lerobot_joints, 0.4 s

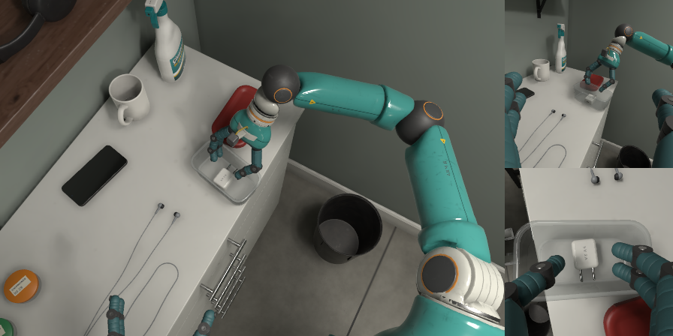R joints 59 77 -18 97 -78 80 -141, 543 -295 82, 22 49 -84, 97 -20 14, 47, tips 0 -33 145, 12 31 146, -12 32 146. L joints 53 39 0 131 -99 58 -92, 460 36 251, 36 -93 -7, -93 -36 7, 126, tips 0 75 145, 12 -74 147, -12 -74 147. Torso joints 412. Camera 319 23 962, 18 -35 -92, -87 -49 2
{"right_j1.pos": 58.6, "right_j2.pos": 76.6, "right_j3.pos": -17.8, "right_j4.pos": 96.8, "right_j5.pos": -78.5, "right_j6.pos": 80.4, "right_j7.pos": -141.3, "right_grip.pos": 38, "right_thumb_x.pos": 0.0, "right_thumb_y.pos": -33.2, "right_thumb_z.pos": 145.2, "right_index_x.pos": 11.5, "right_index_y.pos": 30.8, "right_index_z.pos": 146.1, "right_middle_x.pos": -11.5, "right_middle_y.pos": 31.9, "right_middle_z.pos": 146.4, "left_j1.pos": 52.7, "left_j2.pos": 38.6, "left_j3.pos": 0.3, "left_j4.pos": 131.4, "left_j5.pos": -99.4, "left_j6.pos": 58.0, "left_j7.pos": -92.3, "left_grip.pos": 100, "left_thumb_x.pos": 0.0, "left_thumb_y.pos": 75.2, "left_thumb_z.pos": 145.4, "left_index_x.pos": 11.5, "left_index_y.pos": -74.1, "left_index_z.pos": 146.5, "left_middle_x.pos": -11.5, "left_middle_y.pos": -74.1, "left_middle_z.pos": 146.5, "t1.pos": 411.7}

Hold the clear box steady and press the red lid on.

{"right_j1.pos": 60.3, "right_j2.pos": 78.2, "right_j3.pos": -16.7, "right_j4.pos": 95.6, "right_j5.pos": -76.4, "right_j6.pos": 82.9, "right_j7.pos": -141.7, "right_grip.pos": 39, "right_thumb_x.pos": 0.0, "right_thumb_y.pos": -33.8, "right_thumb_z.pos": 145.2, "right_index_x.pos": 11.5, "right_index_y.pos": 32.7, "right_index_z.pos": 146.4, "right_middle_x.pos": -11.5, "right_middle_y.pos": 32.4, "right_middle_z.pos": 146.4, "left_j1.pos": 52.7, "left_j2.pos": 38.6, "left_j3.pos": 0.3, "left_j4.pos": 131.4, "left_j5.pos": -99.4, "left_j6.pos": 58.0, "left_j7.pos": -92.3, "left_grip.pos": 100, "left_thumb_x.pos": 0.0, "left_thumb_y.pos": 75.2, "left_thumb_z.pos": 145.4, "left_index_x.pos": 11.5, "left_index_y.pos": -74.1, "left_index_z.pos": 146.5, "left_middle_x.pos": -11.5, "left_middle_y.pos": -74.1, "left_middle_z.pos": 146.5, "t1.pos": 411.7}
